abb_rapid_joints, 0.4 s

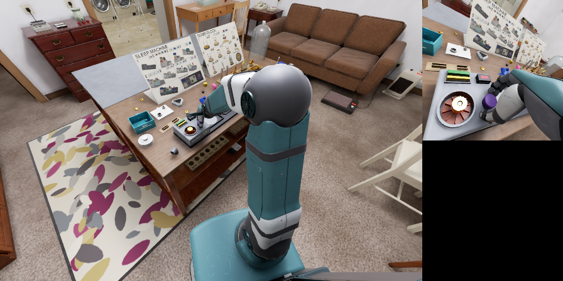R joints -6 17 118 5 17, 597 77 82, 6 18 -98, 99 -14 3, 43, tips 15 18 124, 24 74 125, 6 78 125. Torso joints 485. Base. Head -13 51. Camera 14 156 652, 62 -14 -77, -23 -97 0
MoveAbsJ [-5.6,16.9,117.7,5.3,17.2], vmax, fine, tool0;
g_MoveTo 43.2;
Set_thumb [15.3,17.9,124.3];
Set_index [23.8,74.4,124.9];
Set_middle [6.5,77.8,125.1];
Set_torso [485.0];
Set_base [0.0,0.0,0.0];
Set_head [-13.1,50.6];

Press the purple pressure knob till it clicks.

MoveAbsJ [-5.6,15.3,117.0,7.7,17.2], vmax, fine, tool0;
g_MoveTo 41.0;
Set_thumb [15.3,18.7,124.3];
Set_index [23.8,75.1,124.8];
Set_middle [6.5,74.6,125.1];
